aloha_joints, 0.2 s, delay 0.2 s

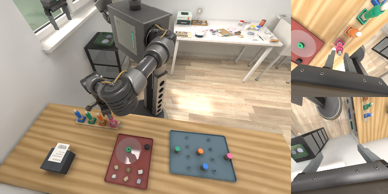R joints 158 26 -121 117 -74 54 -138, 391 -228 1351, 1 -9 -100, 79 61 -5, 110. L joints 92 27 -112 117 -70 -8 -23, 438 190 946, 0 0 -100, -35 -94 0, 28. Torso joints 828. Base. Camera 522 675 1646, -39 -50 -78, -78 63 -2
[1.607, 0.475, -1.960, 2.042, -1.222, -0.139, -0.395, 0.26, 2.754, 0.446, -2.105, 2.037, -1.293, 0.934, -2.408, 1.00, 0.828, 0.000, 0.000, 0.000]

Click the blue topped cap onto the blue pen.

[1.690, 0.641, -1.992, 2.205, -1.230, -0.127, -0.410, 0.40, 2.763, 0.436, -2.108, 2.021, -1.302, 0.948, -2.423, 1.00, 0.823, 0.000, 0.000, 0.000]
